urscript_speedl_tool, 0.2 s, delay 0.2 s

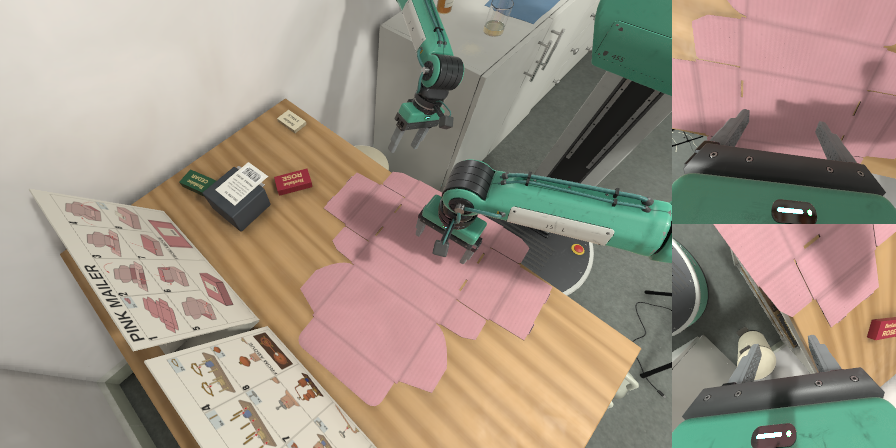R 142 707 638, -31 94 -16, -84 -35 -43, 70. L 192 686 332, 0 100 0, -78 0 63, 99. Base. Camera 770, -5 87 49, 100 6 0

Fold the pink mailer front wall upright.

speedl(in_tool([0.265, 0.033, -0.046, -0.52, 0.38, -0.74]), a=5) # right
rq_move(111) # right
speedl(in_tool([0.000, 0.000, 0.000, 0.00, 0.00, 0.00]), a=5) # left
rq_move(26) # left
set_base([0.000, 0.000, 0.00])
